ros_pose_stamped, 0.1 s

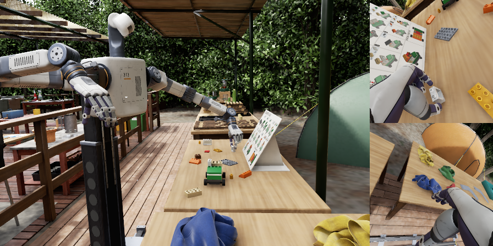R 359 -450 356, 0 0 -100, 100 0 0, 96, tips 15 -12 123, 21 106 124, 4 106 125, -13 107 122, -28 104 102. L 400 640 38, -1 -1 -100, -68 73 0, 28, tips 15 -17 125, 15 -77 126, 6 -44 74, -10 -40 66, -21 -39 60. Base. Camera 985 -1054 468, -48 87 -15, 88 48 -4
right_pose: {position: {x: 0.3594, y: -0.4503, z: 0.3562}, orientation: {x: -0.707, y: -0.707, z: 0.000, w: 0.000}}
right_gripper: {position: 0.0960}
right_thumb: {thumb_x: 0.0150, thumb_y: -0.0120, thumb_z: 0.1231}
right_index: {index_x: 0.0211, index_y: 0.1057, index_z: 0.1242}
right_middle: {middle_x: 0.0040, middle_y: 0.1063, middle_z: 0.1253}
right_ring: {ring_x: -0.0125, ring_y: 0.1067, ring_z: 0.1216}
right_little: {little_x: -0.0281, little_y: 0.1044, little_z: 0.1022}
left_pose: {position: {x: 0.3999, y: 0.6400, z: 0.0375}, orientation: {x: 0.364, y: -0.931, z: 0.002, w: 0.004}}
left_gripper: {position: 0.0283}
left_thumb: {thumb_x: 0.0149, thumb_y: -0.0171, thumb_z: 0.1246}
left_index: {index_x: 0.0150, index_y: -0.0771, index_z: 0.1256}
left_middle: {middle_x: 0.0061, middle_y: -0.0437, middle_z: 0.0742}
left_ring: {ring_x: -0.0099, ring_y: -0.0400, ring_z: 0.0658}
left_little: {little_x: -0.0213, little_y: -0.0391, little_z: 0.0595}
base: {forward: 0.0000, left: 0.0000, turn_left: 0.000}

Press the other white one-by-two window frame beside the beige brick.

right_pose: {position: {x: 0.3590, y: -0.4504, z: 0.3563}, orientation: {x: -0.707, y: -0.707, z: 0.000, w: 0.000}}
left_pose: {position: {x: 0.3999, y: 0.6403, z: 0.0386}, orientation: {x: 0.364, y: -0.931, z: 0.001, w: 0.003}}
left_gripper: {position: 0.0287}
left_thumb: {thumb_x: 0.0152, thumb_y: -0.0162, thumb_z: 0.1243}
left_index: {index_x: 0.0153, index_y: -0.0770, index_z: 0.1252}
left_middle: {middle_x: 0.0064, middle_y: -0.0437, middle_z: 0.0734}
left_ring: {ring_x: -0.0100, ring_y: -0.0396, ring_z: 0.0660}
left_little: {little_x: -0.0212, little_y: -0.0394, little_z: 0.0596}
base: {forward: -0.0001, left: 0.0001, turn_left: 0.000}
